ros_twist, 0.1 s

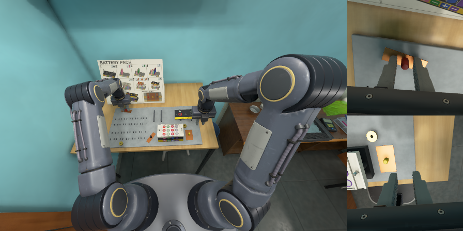R 429 -157 139, 0 0 -100, 1 -100 0, 23. L 623 315 27, 0 0 -100, 8 -100 0, 24. Base. Camera 47 -1 742, 58 -2 -81, -3 -100 0

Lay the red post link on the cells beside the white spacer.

right_twist: {linear: {x: 0.000, y: 0.000, z: 0.000}, angular: {x: 0.00, y: 0.00, z: 0.00}}
right_gripper: {position: 0.023}
left_twist: {linear: {x: 0.000, y: 0.000, z: 0.000}, angular: {x: 0.00, y: 0.00, z: 0.00}}
left_gripper: {position: 0.000}
cmd_vel: {linear: {x: 0.000, y: 0.000}, angular: {z: 0.00}}
